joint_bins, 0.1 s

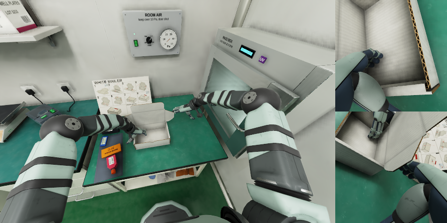R joints 113 24 18 70 -13 -36 -72, 605 -197 928, 0 0 -100, 44 90 0, 81, tips 13 -31 89, 17 109 90, 4 110 91, -11 111 87. L joints 102 10 28 72 16 -21 -68, 557 126 814, -18 28 -94, -54 77 33, 81, tips 13 31 89, 18 -110 90, 4 -110 91, -11 -111 88. Torso joints 757. Base. Camera 134 -14 1492, 69 -12 -71, -17 -99 0

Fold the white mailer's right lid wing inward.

135 128 128 146 133 143 132 255 128 128 128 128 128 128 128 128 128 128 128 128 128 128 128 128 128 128 128 255 128 128 128 128 128 128 128 128 129 128 128 128 128 128 128 128
